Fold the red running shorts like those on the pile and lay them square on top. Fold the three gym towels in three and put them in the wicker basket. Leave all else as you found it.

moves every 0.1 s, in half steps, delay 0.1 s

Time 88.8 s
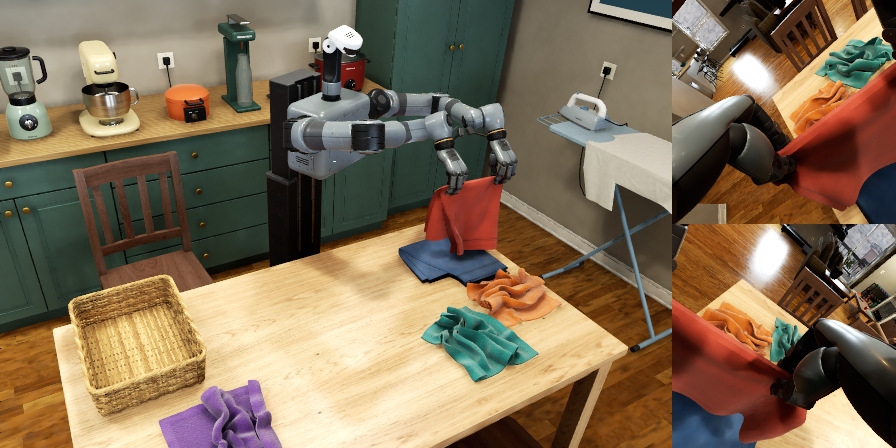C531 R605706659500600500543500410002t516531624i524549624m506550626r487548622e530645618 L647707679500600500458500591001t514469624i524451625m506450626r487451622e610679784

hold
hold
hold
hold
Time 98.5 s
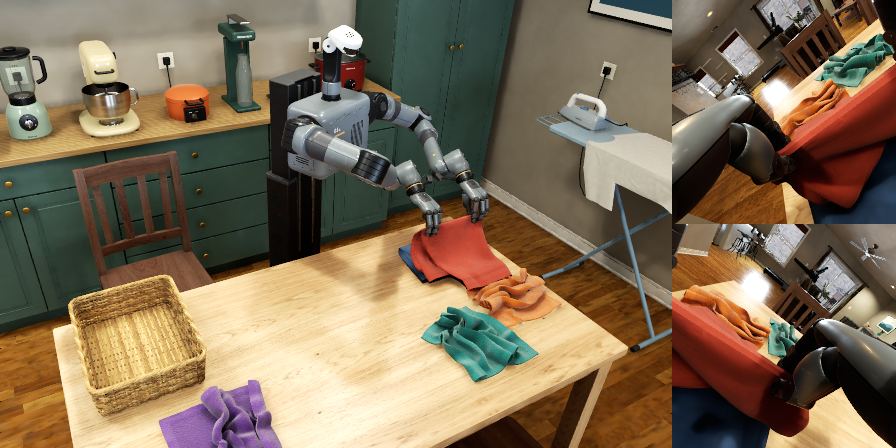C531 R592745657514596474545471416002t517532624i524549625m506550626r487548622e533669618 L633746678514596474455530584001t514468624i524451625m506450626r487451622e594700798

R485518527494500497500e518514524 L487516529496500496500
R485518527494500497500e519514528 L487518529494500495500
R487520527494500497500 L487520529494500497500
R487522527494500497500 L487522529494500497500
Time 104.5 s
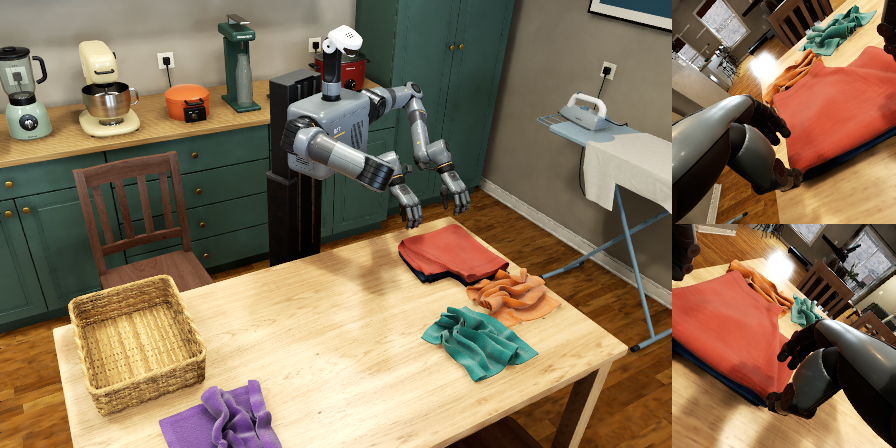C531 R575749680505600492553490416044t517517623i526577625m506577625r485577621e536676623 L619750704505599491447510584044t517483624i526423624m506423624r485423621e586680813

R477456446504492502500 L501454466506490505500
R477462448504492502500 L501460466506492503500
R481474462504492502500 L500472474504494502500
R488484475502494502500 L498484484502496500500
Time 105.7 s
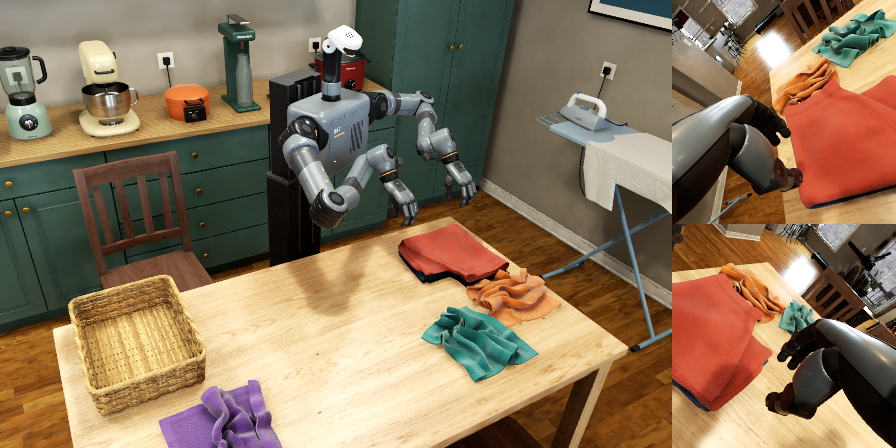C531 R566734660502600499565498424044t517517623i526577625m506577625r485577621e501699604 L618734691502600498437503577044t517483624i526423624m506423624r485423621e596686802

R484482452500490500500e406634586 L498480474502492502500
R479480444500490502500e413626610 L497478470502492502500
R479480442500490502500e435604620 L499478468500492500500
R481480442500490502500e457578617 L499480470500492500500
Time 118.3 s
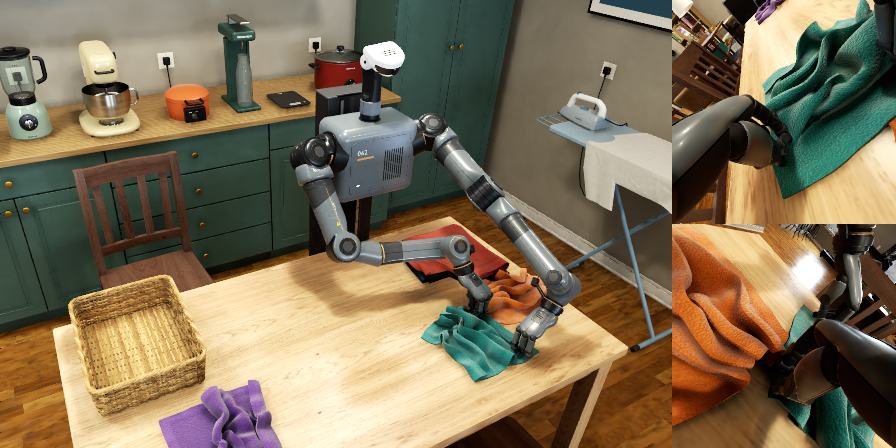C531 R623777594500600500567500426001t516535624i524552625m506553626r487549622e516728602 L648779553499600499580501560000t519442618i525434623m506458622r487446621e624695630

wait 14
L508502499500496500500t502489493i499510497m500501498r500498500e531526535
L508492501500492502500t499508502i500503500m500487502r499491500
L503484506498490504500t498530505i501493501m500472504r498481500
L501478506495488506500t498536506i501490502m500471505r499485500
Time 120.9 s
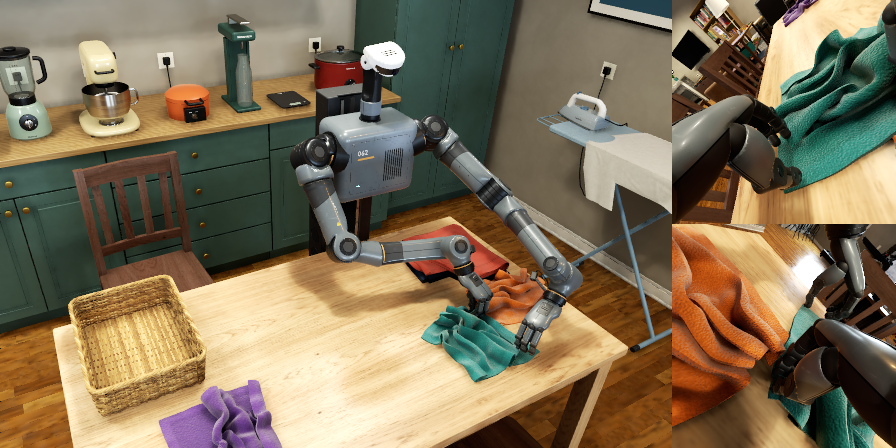C531 R623777594500600500567500426001t516535624i524552625m506553626r487549622e516728602 L650775554492599491570512571041t516482624i526424624m506425625r485424621e638706650

hold
L500504500
L500508500
L500514500
L500516498
L500516498
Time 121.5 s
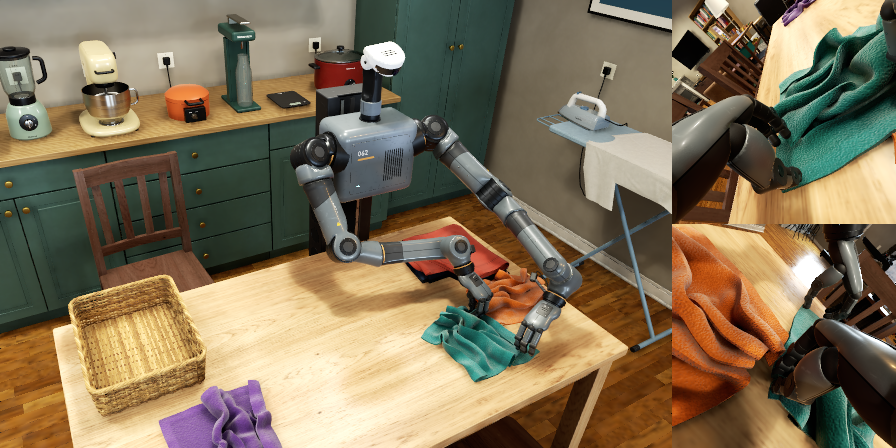C531 R623777594500600500567500426001t516535624i524552625m506553626r487549622e516728602 L650776554492599491570512570041t516482624i526424624m506425625r485424621e637706649

L500514498
L502514500
L502512500
Lt500501500
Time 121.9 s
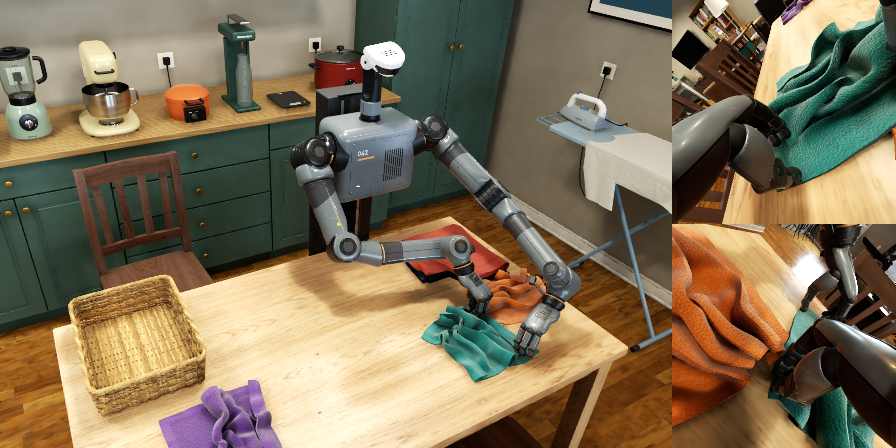C531 R623777594500600500567500426001t516535624i524552625m506553626r487549622e516728602 L649779554492599491570512570041t516482624i526424624m506425625r485424621e636706647

Li500501501
hold
hold
L502498500500502500500t500496500i500505500m500504500r500505500
L502488498502504500500t501488498i499508498m500503499r501507500
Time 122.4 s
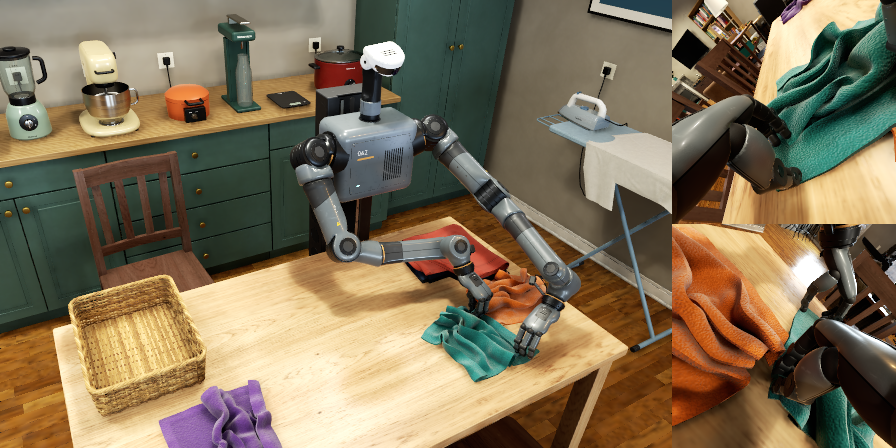C531 R623777594500600500567500426001t516535624i524552625m506553626r487549622e516728602 L650779554492599491570512570041t517482623i526424625m506425625r485424621e636706647

L506482499502506500500t502476494i499515496m500507498r501507500
L506478499502508498500t503469490i499518495m500509497r500505500
L508486499504510496500t502481494i499511497m500508498r500504500
L508498499505510494500t499518505i501490503m500497502r500497500
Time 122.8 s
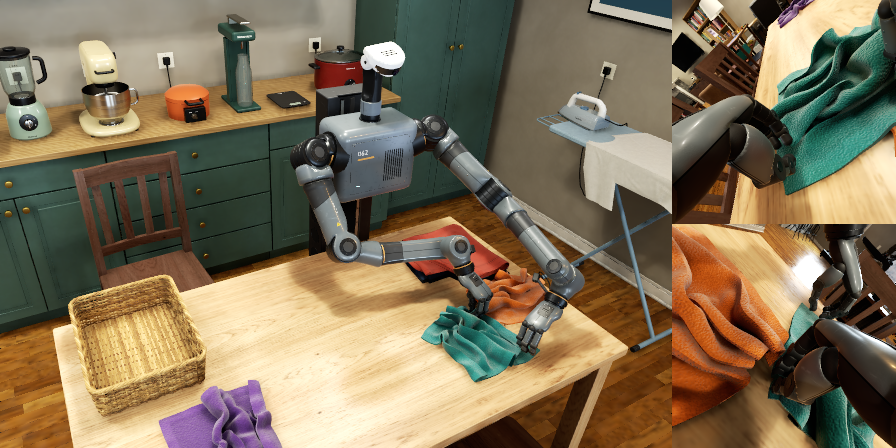C531 R623777594500600500567500426001t516535624i524552625m506553626r487549622e516728602 L650775554492599493573510567007t518459618i525439622m506432623r485431621e636704646

L506504499505508494500
L506506501
L504504500502502498500
hold
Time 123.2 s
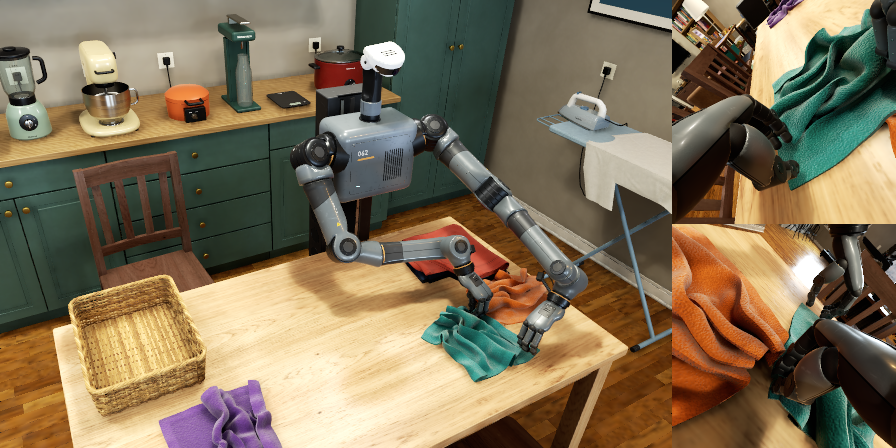C531 R623777594500600500567500426001t516535624i524552625m506553626r487549622e516728602 L652775554495600496577506564029t517475623i526430625m506430624r485429621e634701641

hold
R500500498
hold
hold
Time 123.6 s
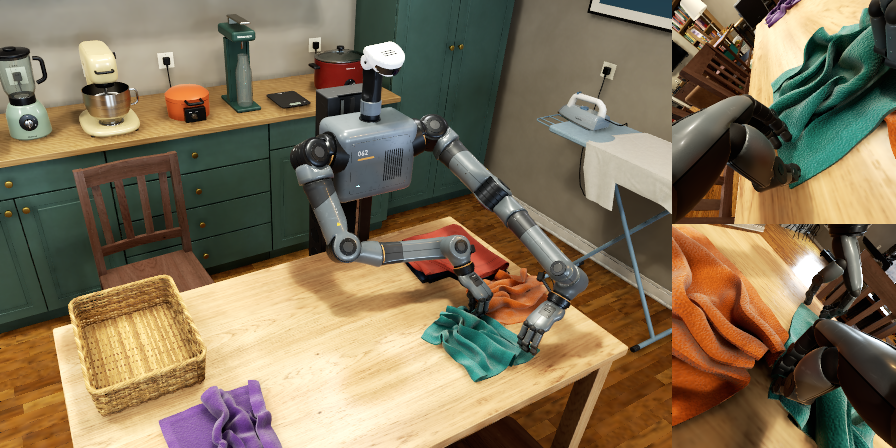C531 R623777594500600500567500426001t516535624i524552625m506553626r487549622e516728602 L652775554496600496577505563031t517477623i526429625m506429625r485429621e634700640

hold
hold
R500504500
hold
L500500500e504492498
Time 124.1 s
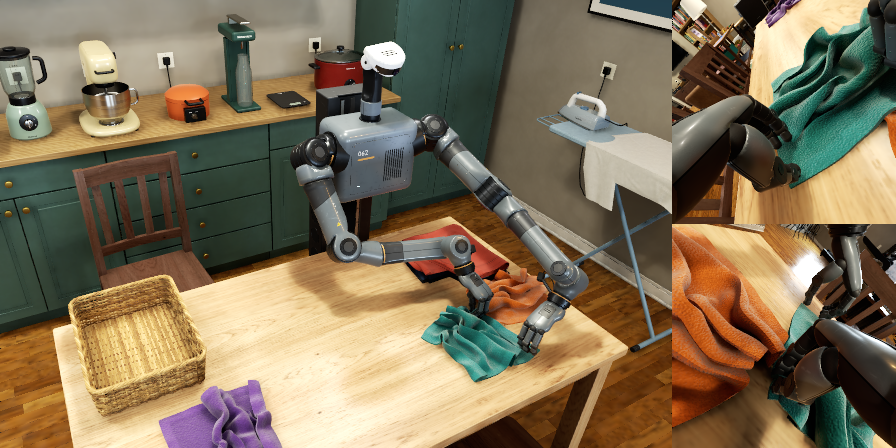C531 R623777594500600500567500426001t516535624i524552625m506553626r487549622e516728602 L652775554496600496577505563031t517477623i526429625m506429625r485429621e634700640

Le506488499
hold
L500504498
L500510498
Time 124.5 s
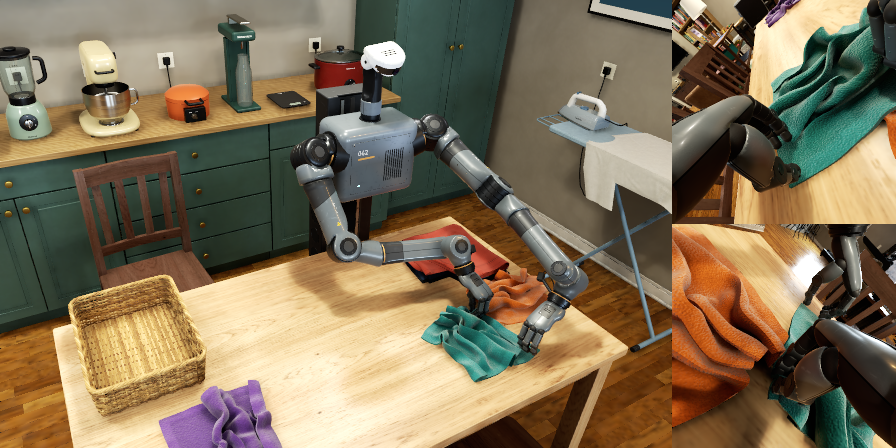C531 R623777594500600500567500426001t516535624i524552625m506553626r487549622e516728602 L652775554496600496577505563031t517477623i526429625m506429625r485429621e634699640

L500514500
L500514502
L500514502e483504486
L500514502e481506486
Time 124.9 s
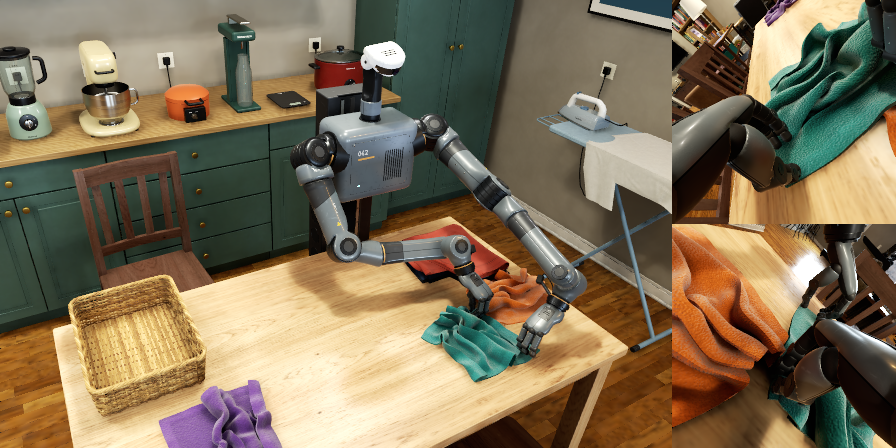C531 R623777594500600500567500426001t516535624i524552625m506553626r487549622e516728602 L652778554496600496577505563031t517477623i526429625m506429625r485429621e632698637

L498514502e483502490
L500510502e489496493
Li500499500e494498497
Lt499500500
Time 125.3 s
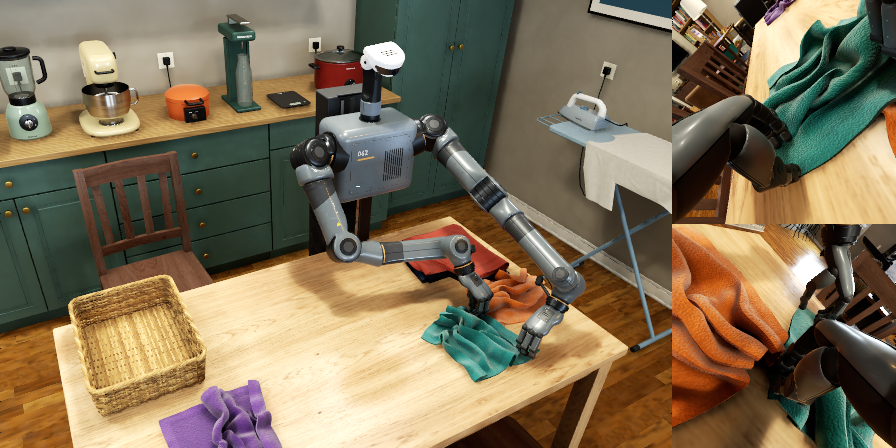C531 R623777594500600500567500426001t516535624i524552625m506553626r487549622e516728602 L652779555496600496577506563032t517478623i526430624m506429625r485429621e629698635

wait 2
Lt500495500i500503500m500505500r501506500
hold
Li500503500m500505500r501506500
Lt500496500i500504500m500505500r501506499
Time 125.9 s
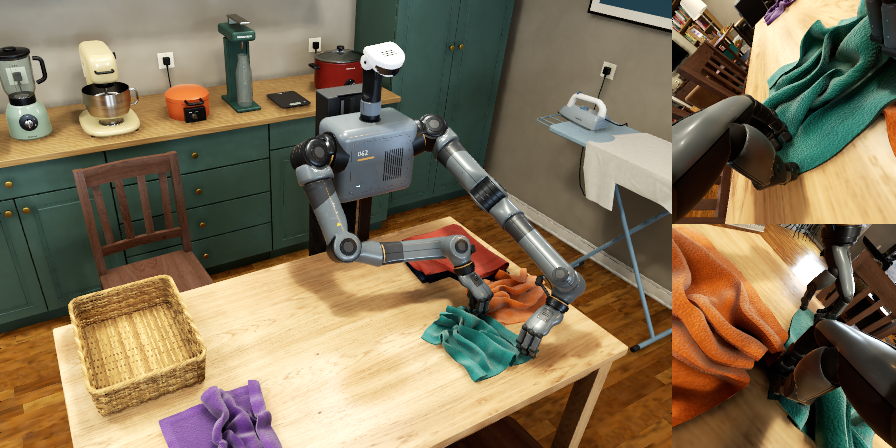C531 R623777594500600500567500426001t516535624i524552625m506553626r487549622e516728602 L652779554496600496577506563026t517474623i526431624m506433625r486434621e628698635

Lm500505500r501506500
Lt500496500i500504500m500505500r501506500
Lt500496500i500505500m500505500r500505500
Lt500496500m500505500r501506500
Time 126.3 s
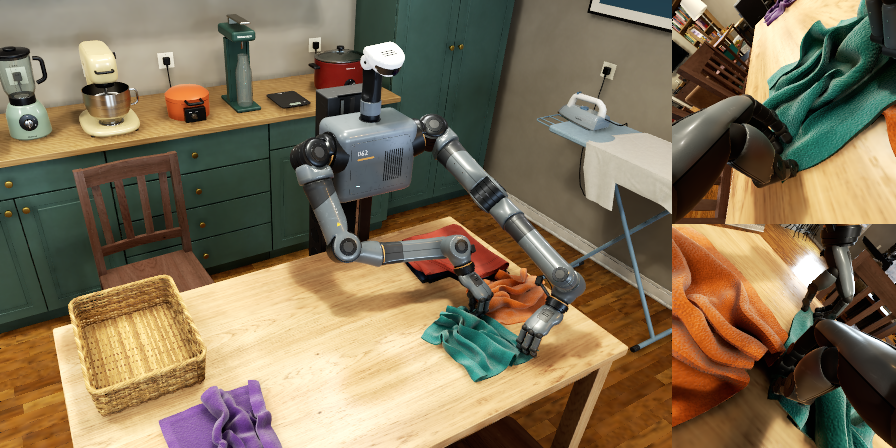C531 R623777594500600500567500426001t516535624i524552625m506553626r487549622e516728602 L652779554496600496577506563019t517471624i525432625m506439625r486441621e628698634

Lt500496500i500503500m500506500r501506500
Lt500495500i500500499m500506500r501506500
Lt500495500m500506500r501506499
Lt500495500m500506499r500505500
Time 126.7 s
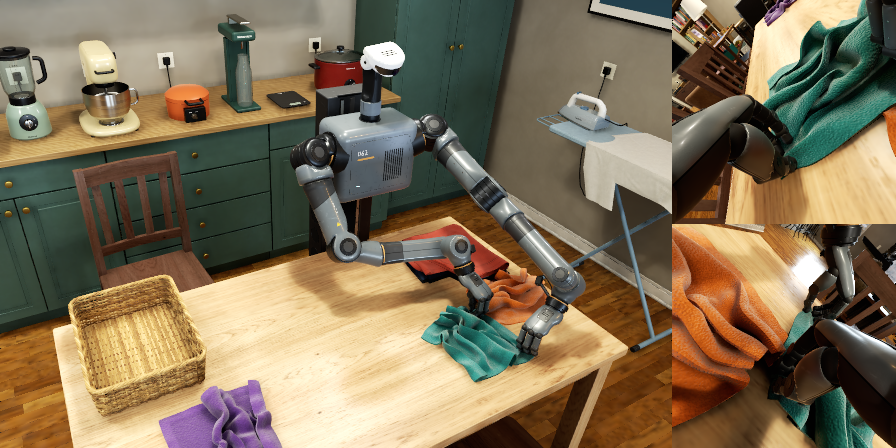C531 R623777594500600500567500426001t516535624i524552625m506553626r487549622e516728602 L652779554496600496577506563011t517467624i525433625m506445625r487448621e628698634

Lt500494500i500499501m500507499
Lt500493500i500498501m500502499r500502500
Lt501492498i500502500m500505498r500495500
Lt502478492i499510497m500510495r500496500
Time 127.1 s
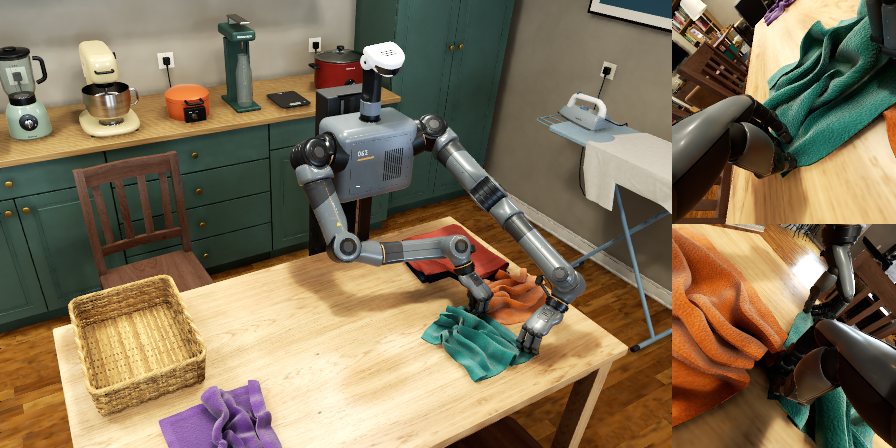C531 R623777594500600500567500426001t516535624i524552625m506553626r487549622e516728602 L652779555496600496577506563008t517464625i525432625m506446626r487452621e628698635

Lt504468485i499518495m500515493
Lt504467483i499518494m500516492
Li499511496
hold
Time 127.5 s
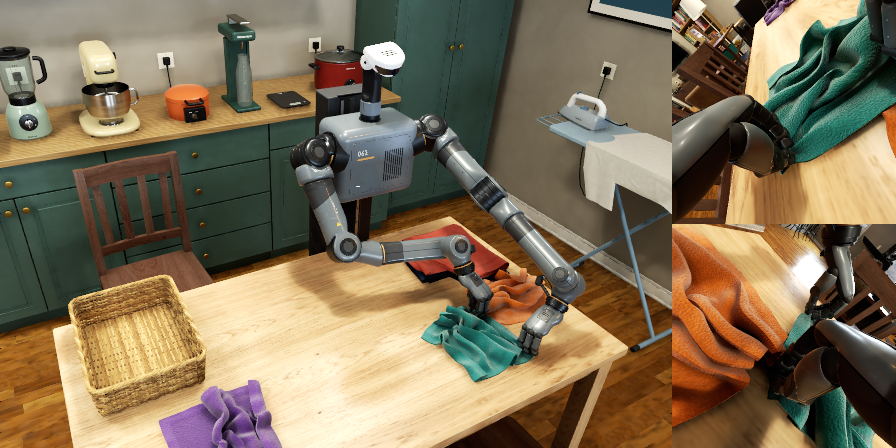C531 R623777594500600500567500426001t516535624i524552625m506553626r487549622e516728602 L652779554496600496577506563000t518459623i524443622m506445626r487448621e628698635

hold
hold
hold
hold
Lr500501500
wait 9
R500496500 L502504502e496496496
R500490500 L504496500e498494496
R500480500 L504488498e518510522
R498472500 L500476500e536530548
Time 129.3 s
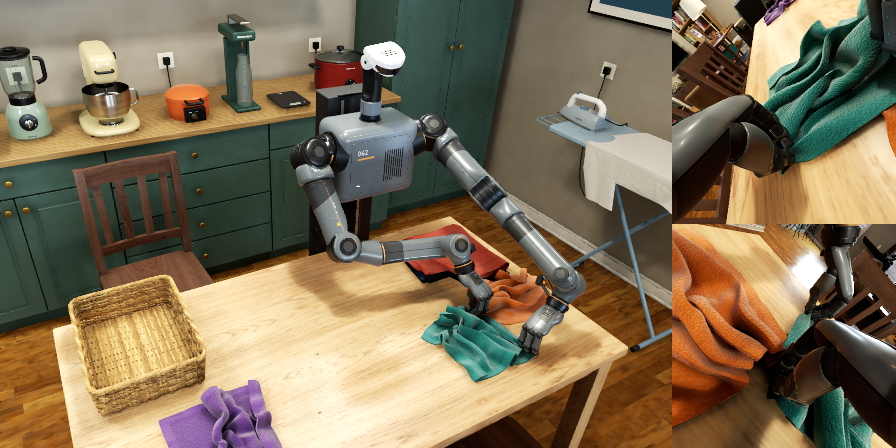C531 R623776594500600500567500426001t516535624i524552625m506553626r487549622e516728602 L652779554496600496577506563000t518459623i524443622m506445627r487449621e628697634

R496464500 L496466504e535532553
R492458497 L494458501
R490456497500498500500 L492458501500498500500
R488458495500496500500 L492458501500496498500
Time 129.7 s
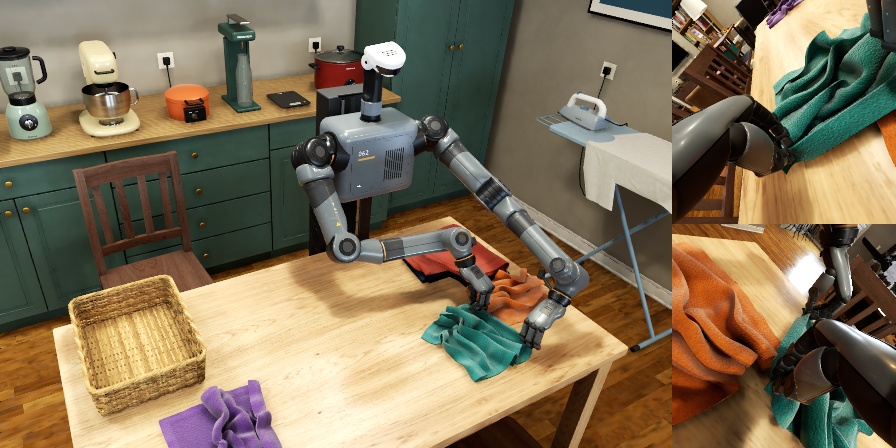C531 R622769593500600500567500426001t516535624i524552625m506553626r487549622e515727600 L652772555496600496577505563000t518458623i524443622m506446627r487449621e635703644

R488460495500494500500 L492460501502494498500
R484462497500492500500 L490460501502492500500
R480462496500492500500i498480490 L488460503502492498500
R476462494500492500500 L487460505502492498500
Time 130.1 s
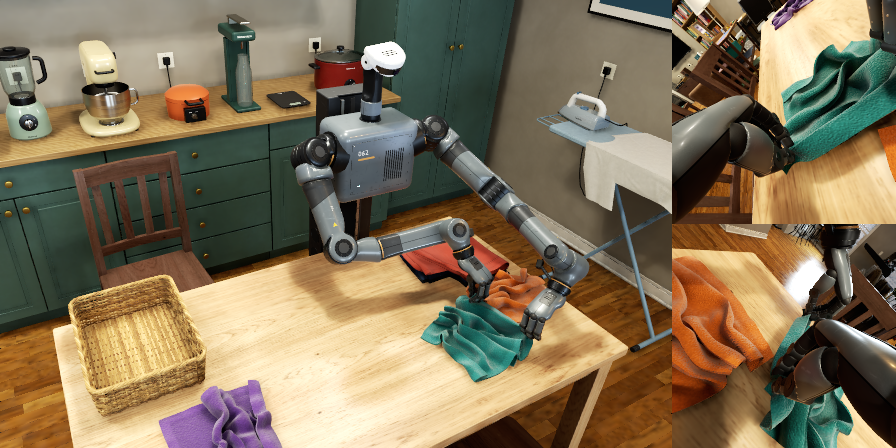C531 R619760592500600500570500429001t516535624i524552625m506553626r487549622e512726597 L650763555497600497575504566000t518458623i524443622m506446627r487449621e639704650

R474464494500492502500 L484460502502492498500
R473466491500492502500e478492480 L486462503502492498500
R475470492502494500500 L486466505502492498500
R476474494502494500500 L487472505
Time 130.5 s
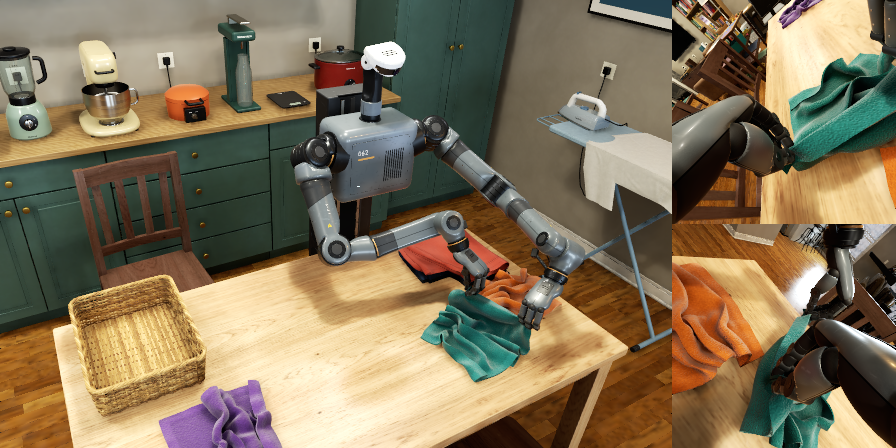C531 R614752591500600500574500433001t516535624i524552625m506553626r487549622e508726594 L647755555499600499571501571000t518458623i524443622m506446627r487449621e642704655

R482482496 L490480503500496500500
R488488497500498500500 L494486501500496500500
R494494497
L500498500m500516492
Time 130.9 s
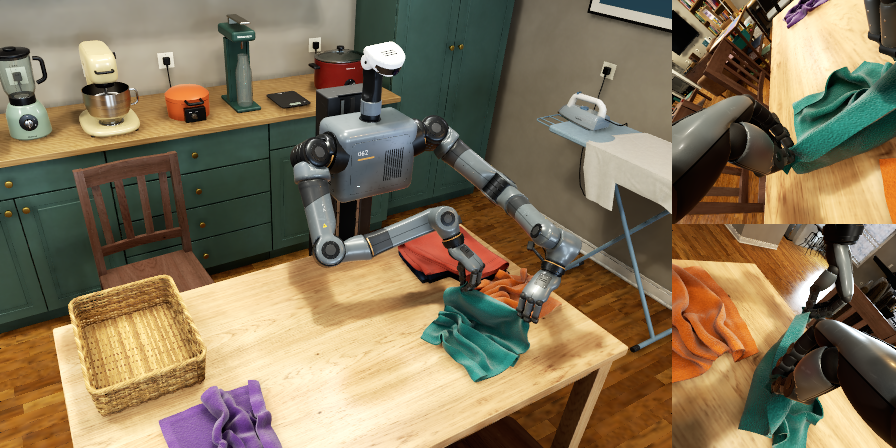C531 R610748590500600500576500435001t516535624i524552625m506553626r487549622e504725592 L645750556500600499568500573000t518458623i524443622m506446627r487449621e644704658

L500500500
hold
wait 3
R494494497500496500500 L498492500500498500500
R488484495500494500500 L496484500500494500500
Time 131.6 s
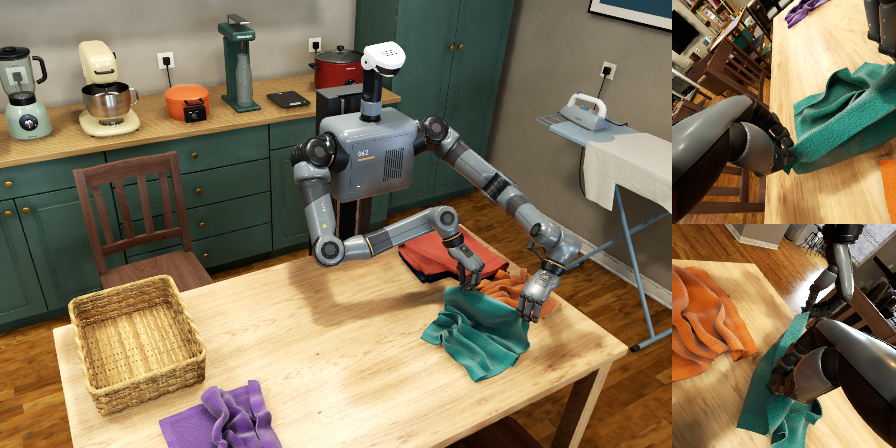C531 R609748590500600500576500435001t516535624i524552625m506553626r487549622e504725592 L645750556500600500568500573000t518457623i525443622m506447627r487449621e644704658

R481476490500492500500 L494474501500490500500
R477468486500490500500 L492466503500488500500
R470460479500486502500 L488456503500484500500
R466452477500482500500 L486452503500482500500t504470484
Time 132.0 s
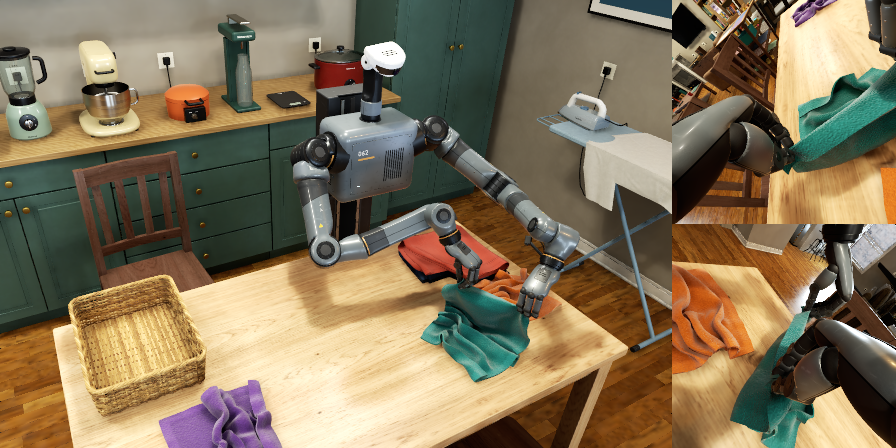C531 R606743588500600500580500440001t516535624i524552625m506553626r487549622e501724590 L644745556500600500563500578000t518457623i525442622m506447627r487449621e645704660

R462452474500482500500 L482450502500480500500i499510496
R462452474500482500500 L480450504500480500500
R462452474500482500500 L478450504500480500500e513488513
R462454474502484500500 L479452506500480500500
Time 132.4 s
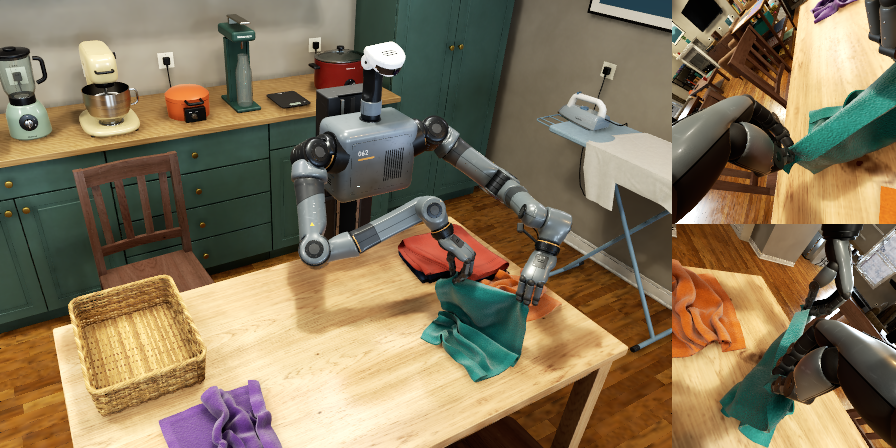C531 R598733582500600499587499451001t516535625i524552625m506553626r487549622e494721585 L640734557500600500551500586000t518457623i525442622m506447627r487449621e647703663

R460454474502484502500 L477452506500480502500
R460454472500482502500 L475454506500480502500
R460454472500482500500 L473456506500480500500
R460456472500482500500 L473456506500478500500
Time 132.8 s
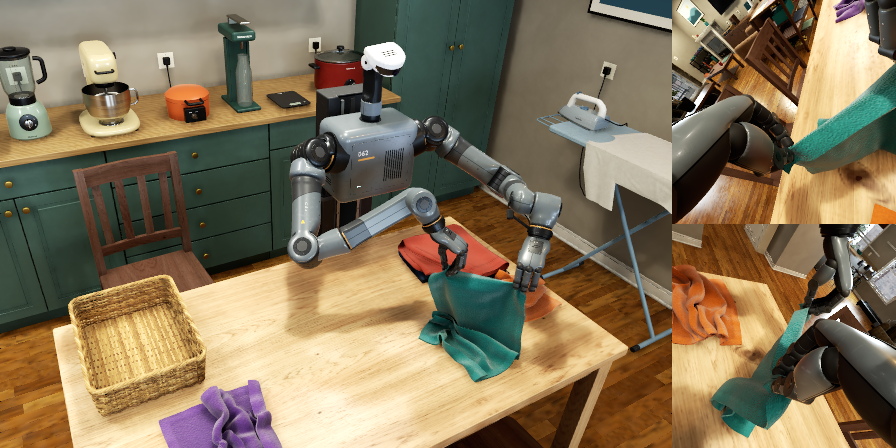C531 R590723577500600500593500463001t516535625i524552625m506553626r487549622e487717582 L635724558500600500538501593000t517457623i525442622m506447627r487449621e649701665

R458458472500482500500 L471456507500478500500
R457456470502482500500 L467458507500478500500
R457458470502482500500 L465458509500476500500
R457458470500480500500 L463458509500476500500
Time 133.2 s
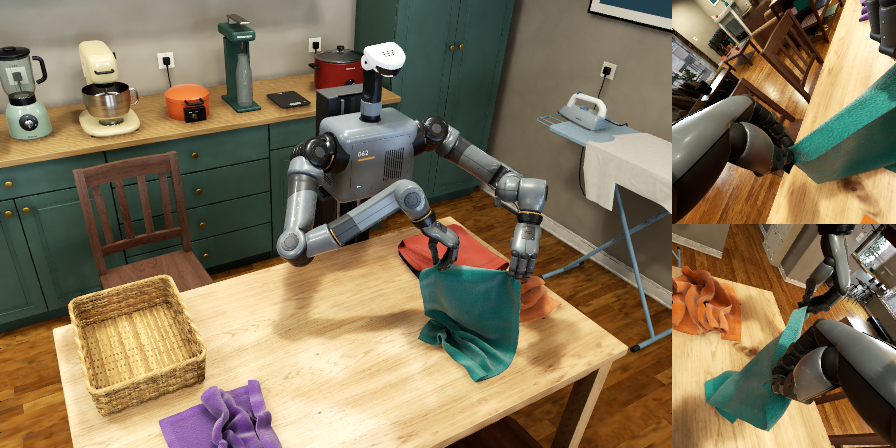C531 R581714571500600500597500476001t517535625i524552625m506553626r487549621e481713579 L629715559500600499522501598000t517456623i525442622m506447627r487449621e650700665

R457458470500482500500 L461460510500478500500
R457460468500482500500 L459462510502478500500
R459462468500482500500 L459462510502476502500
R457462468502482500500 L457462510500476500500
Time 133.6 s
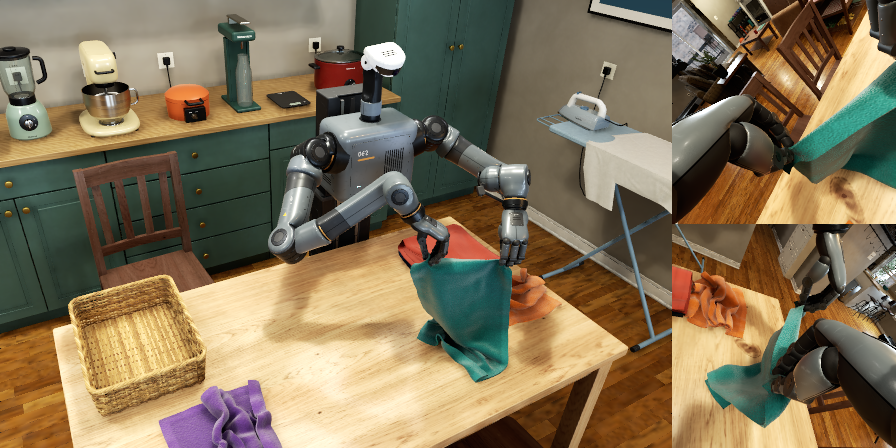C531 R571705564501600499599499490001t517535625i524552625m506553626r487549621e475709577 L621706561500600500505500600000t517456622i525442622m506447627r487449621e649698662

R457462468502480502500 L457464512500476500500
R459462468500480502500 L455464512500476500500
R461464468500478500500 L453466512500474500500
R461466468500478500500 L451466513500472500500
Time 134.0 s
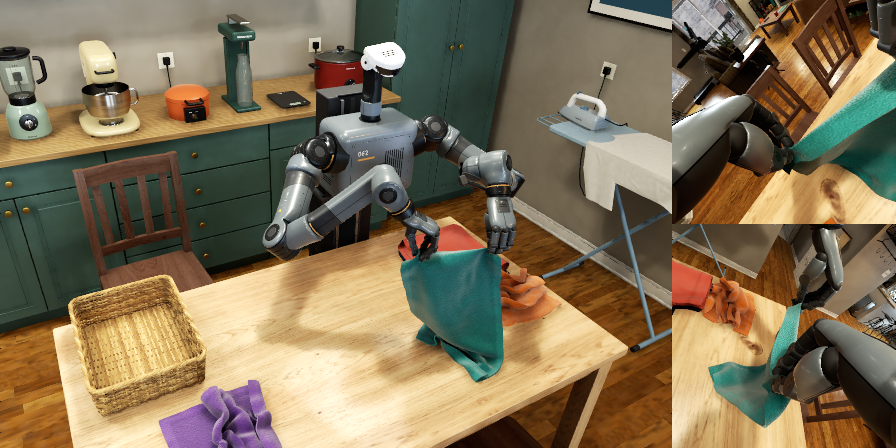C531 R562697557500600500600500504001t517535625i524552625m506553626r487548621e472705575 L611699564500600500487500599000t517456622i525442622m506447627r487449621e647696656

R461466468500478500500e487470489 L447466513500472500500e486474459
R461468468500480500500e475456488 L447468513500472500500e494456461
R464472473500482500500e477460490 L451472513500476500500e497448468
R472476477500484500500e483464492 L459478512502480500500e498450474
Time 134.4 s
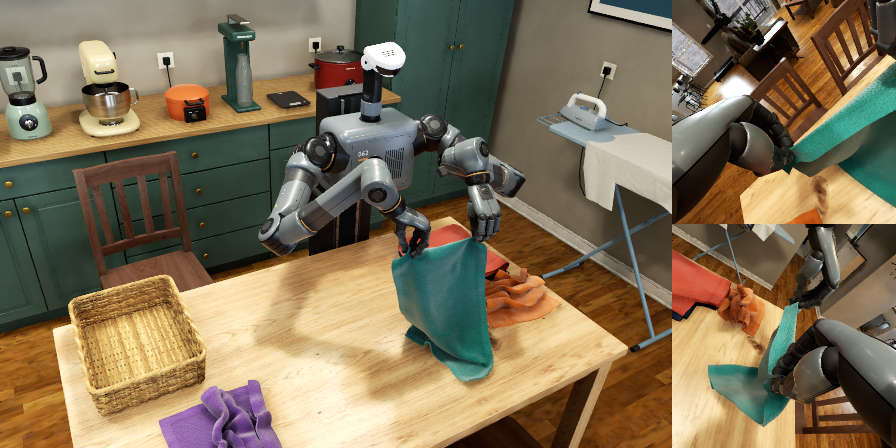C531 R554690551500600500598500520001t517535625i524552625m506553626r487548621e469698573 L600692566500600500466501594000t517456622i525442622m506447627r487449621e645690648

R480484482500488500500e484470495 L471484509502484502500e498460480
R487490487500492500500e486476497 L481488506500488502500e497474486
R495494493 L489494505e499486494
hold
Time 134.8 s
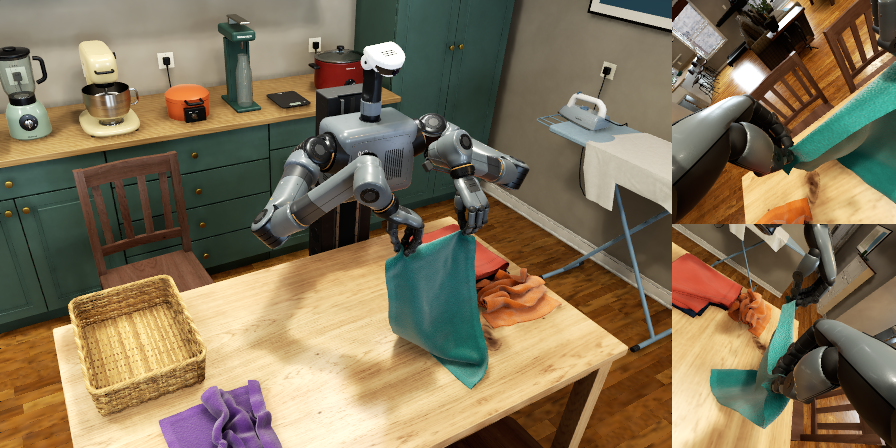C531 R549687547501600500595500530001t517535625i524552625m506553626r487548621e466692572 L593688568500600500455500589000t517456622i525442622m506447627r487449621e644682643

hold
hold
R498500500
hold
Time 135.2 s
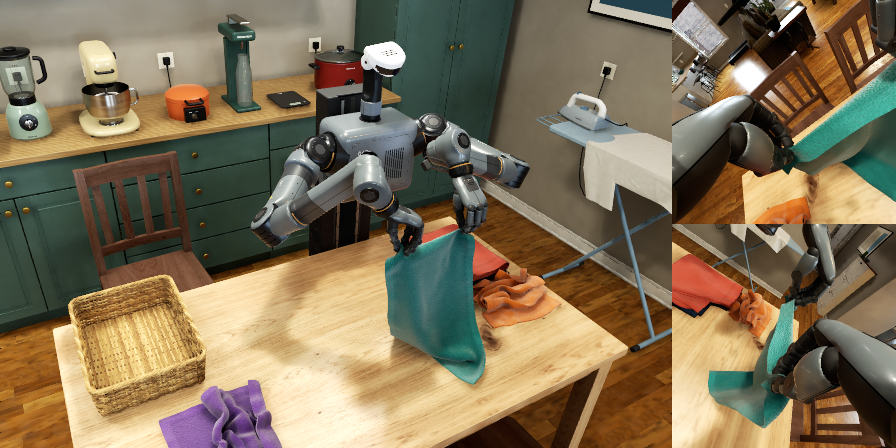C531 R549686546500600500595500530001t517535625i524552625m506553626r487548621e466691572 L593688569500600500454500589000t517456622i525442622m506447627r487449621e644681643

R498496500 L500496500
R500488500e500488500 L500488500e498488498
R500476500e500474500 L500474500e500474500
R500462502e500462500 L500462502e500462500
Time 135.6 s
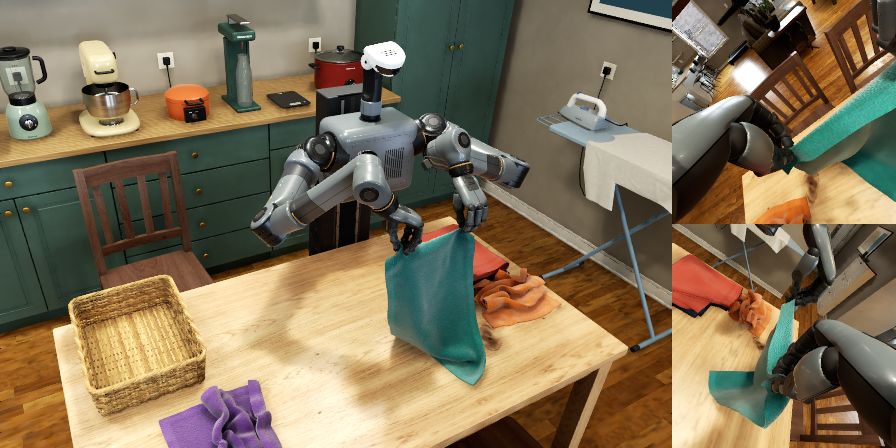C531 R549685546500600500595500530001t517535625i524552625m506553626r487548621e466690572 L593687569500600500454500589000t517456622i525442622m506447627r487449621e644680643

R500452502e502454498 L500452502e498456498
R500444502e502450496 L500444502e498452496
R500454500e502456498 L500454500e498456498
R500458500e500458500 L500458500e500458500
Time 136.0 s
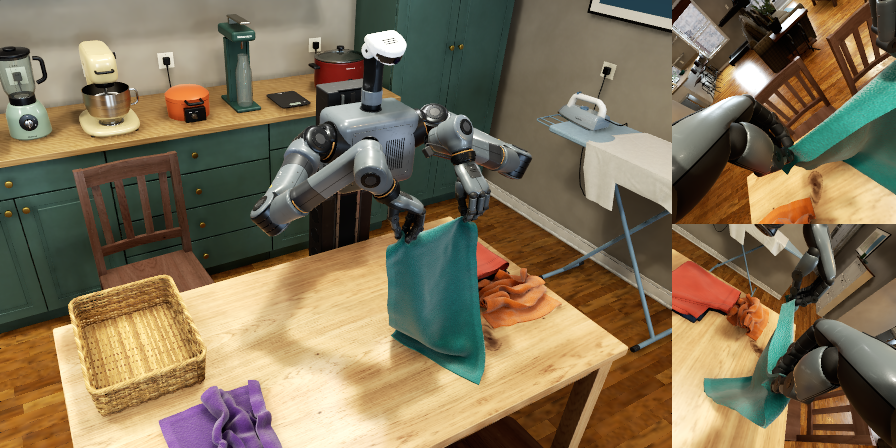C531 R549675546500600500595500530001t517535625i524552625m506553626r487548621e466681571 L593677569500600500454500589000t517456622i525442622m506447627r487449621e644671642

R500458500e500458500 L500458500e500458500
R500458500e500458500 L500456500e500458500
R500456500e500456500 L502456502e500458500
R500458500e500456500 L500458502e500458500
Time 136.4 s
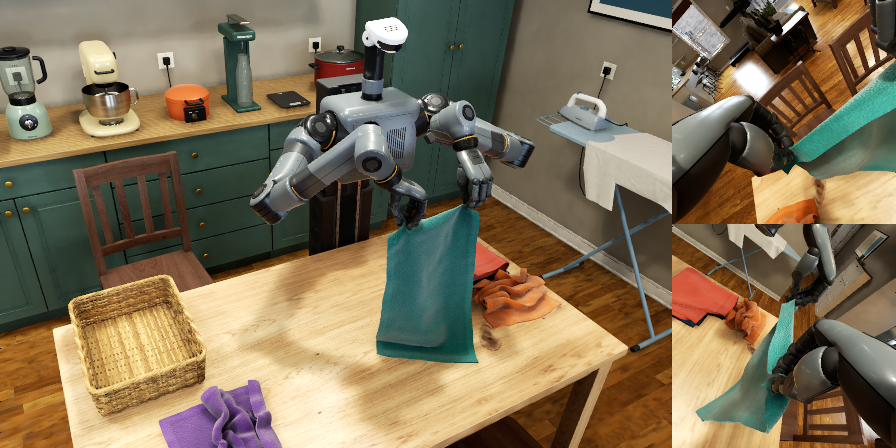C531 R549666546500600500595500530001t517535625i524552625m506553626r487548621e466672571 L593667569500600500454500589000t517456622i525442622m506447627r487449621e644662642

R500458500e500458500 L500460500e500458500
R498460500e500460500 L500458500e500458500
R498458500e500460500 L500458500e500458500
R500462502e500462502 L500462500e500460502
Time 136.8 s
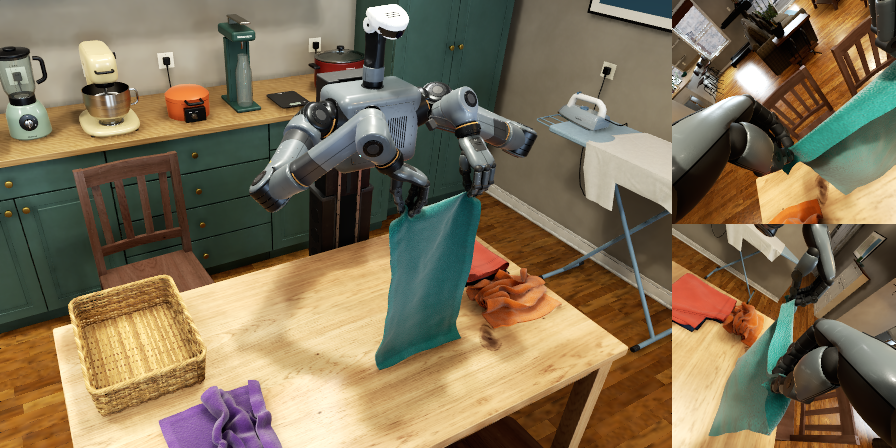C531 R549657546500600500595500530001t517535625i524552625m506553626r487548621e466663571 L593658569500600500454500589000t517456622i525442622m506447627r487449621e644653642

R500472502e498466504 L502472502e502466504
R500486500e496480504 L502486502e502482504
hold
hold
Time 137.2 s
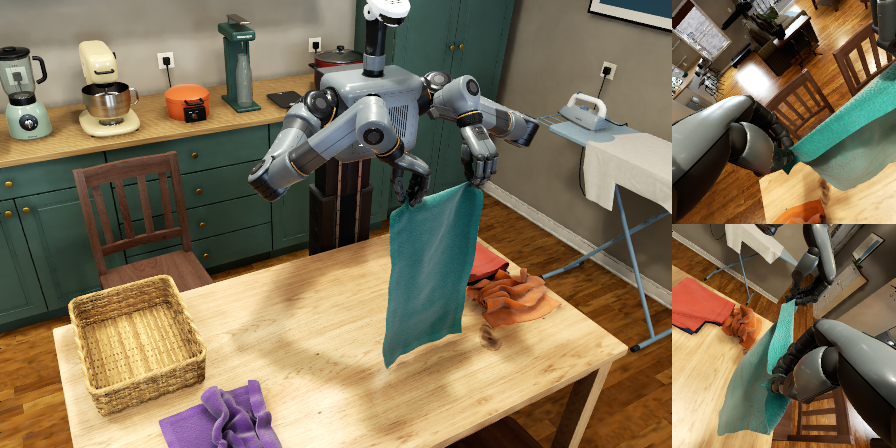C531 R549651546501600500595500530001t517535625i524552625m506553626r487548621e465656572 L593652569500600500454500589000t517456622i525442622m506447627r487449621e644646643

hold
hold
hold
hold
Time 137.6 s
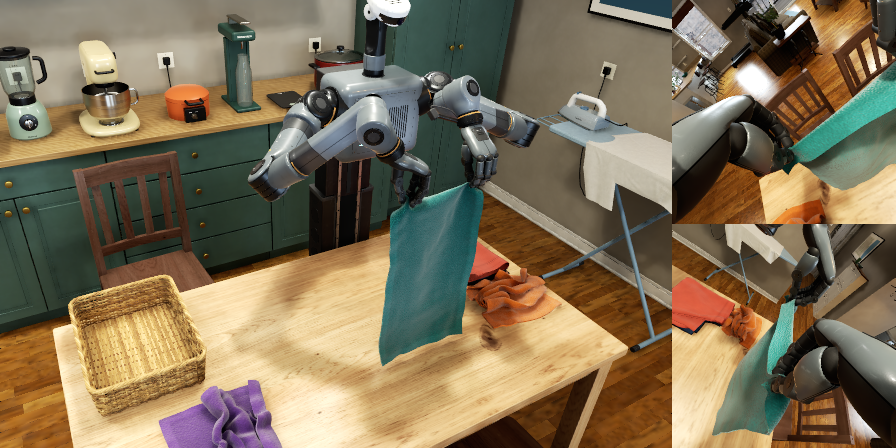C531 R549651546500600500595500530001t517535625i524552625m506553626r487548621e465656572 L593653568500600500454500589000t517456622i525442622m506447627r487449621e644646643

hold
hold
R500500500
hold
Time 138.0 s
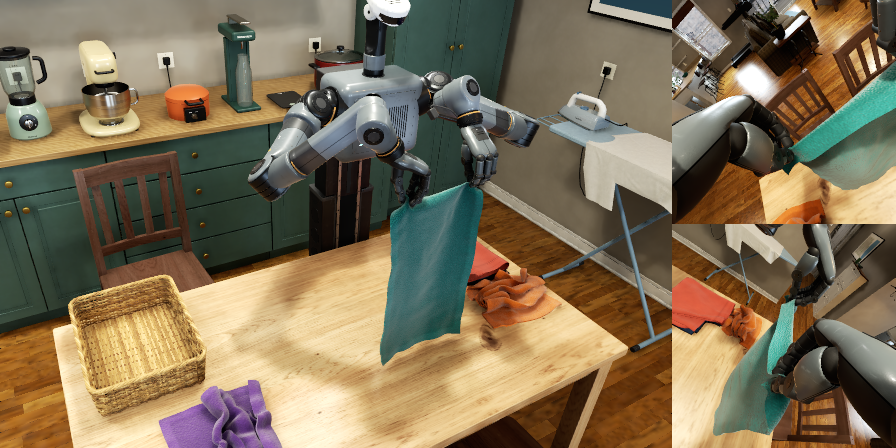C531 R549651546500600500595500530001t517535625i524552625m506553626r487548621e465656572 L593653569500600500454500589000t517456622i525442622m506447627r487449621e644646643

hold
hold
hold
hold
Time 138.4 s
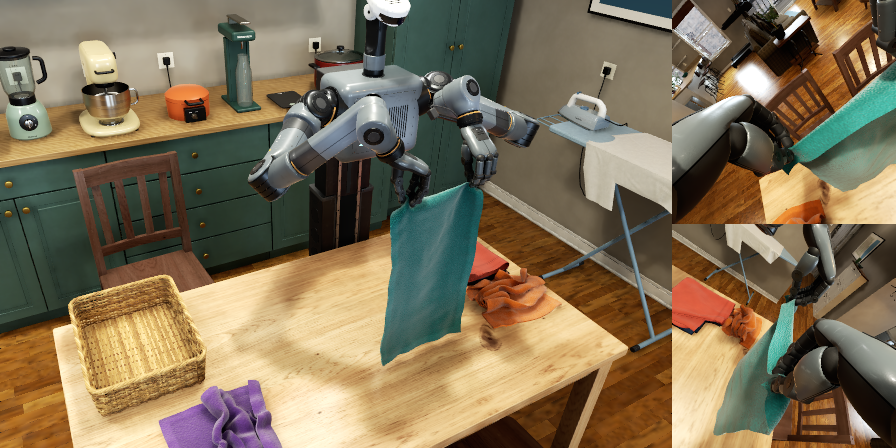C531 R549651546500600500595500530001t517535625i524552625m506553626r487548621e465656572 L593653569500600500454500589000t517456622i525442622m506447627r487449621e644646643

hold
hold
hold
hold
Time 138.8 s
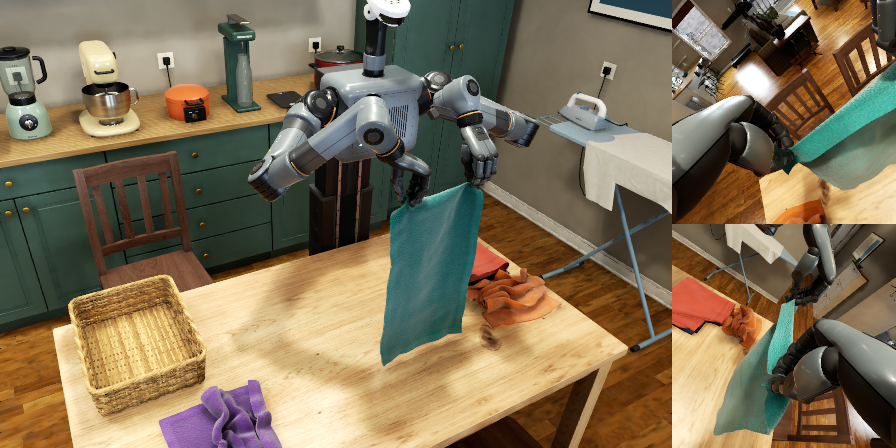C531 R549651546500600500595500530001t517535625i524552625m506553626r487548621e465656572 L593653569500600500454500589000t517456622i525442622m506447627r487449621e644646643

hold
hold
hold
hold
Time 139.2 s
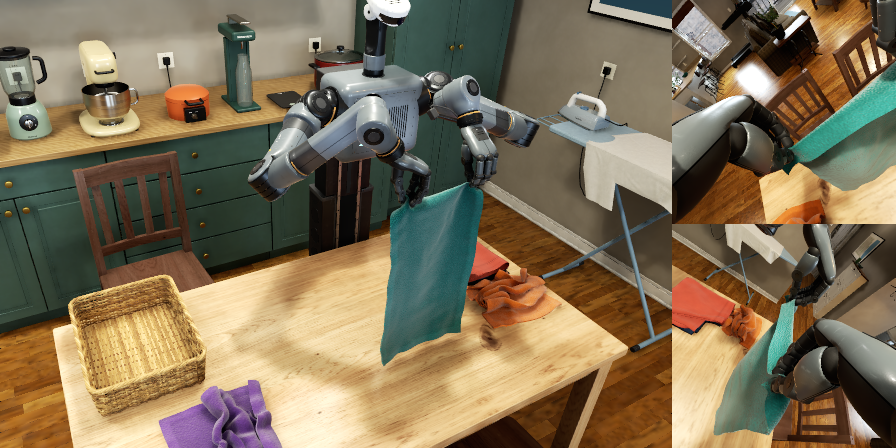C531 R549651546500600500595500530001t517535625i524552625m506553626r487548621e465656572 L593653569500600500454500589000t517456622i525442622m506447627r487449621e644646643

hold
hold
hold
hold
